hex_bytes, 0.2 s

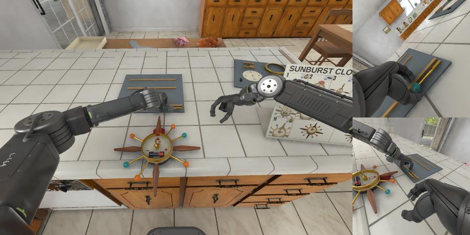R 159 426 370, -35 87 -35, -55 11 82, 31, tips 13 17 104, 19 61 105, 5 61 105, -8 34 55, -18 33 50. L -64 513 515, 3 98 17, -17 18 -97, 35, tips 13 -16 105, 20 -63 105, 6 -63 105, -8 -34 55, -18 -33 50. Base. Head -1 49. Camera 545, 0 76 65, 100 0 0

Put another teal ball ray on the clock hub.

8008008008008008009C680080080080080080080080080080080080080080080080880080980080080090B800800800800800800800800800800800800800800800800800800800800
